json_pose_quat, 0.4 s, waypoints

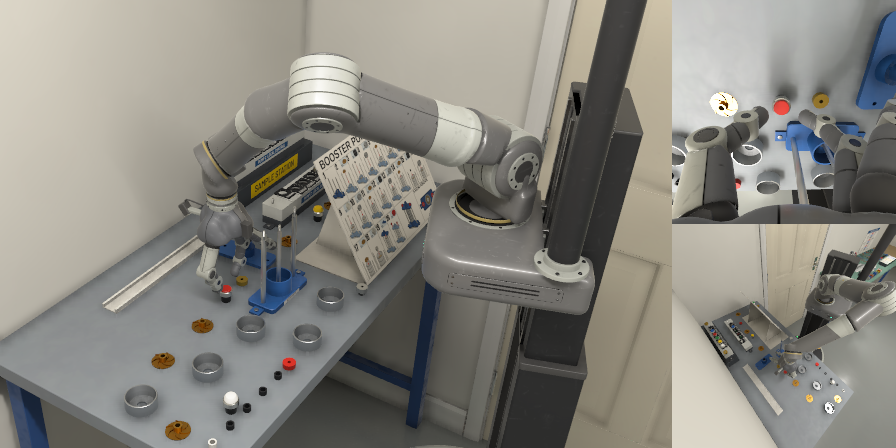R 565 -5 926, -1 -5 -100, -32 -95 5, 38, tips 0 -32 176, 30 122 159, 0 29 178, -30 125 157. Base. Camera 139 1292 1903, 13 -84 -53, -98 -19 6
{"arm": {"position": [0.565, -0.005, 0.926], "rotation": [0.025, 0.986, -0.164, -0.003], "gripper": 0.038, "thumb": [0.000, -0.032, 0.176], "index": [0.030, 0.122, 0.159], "middle": [0.000, 0.029, 0.178], "ring": [-0.030, 0.125, 0.157]}, "base": [0.000, 0.000, 0.000]}

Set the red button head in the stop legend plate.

{"arm": {"position": [0.565, -0.005, 0.896], "rotation": [0.023, 0.986, -0.164, -0.001], "index": [0.030, 0.126, 0.156], "middle": [0.000, 0.030, 0.178]}}
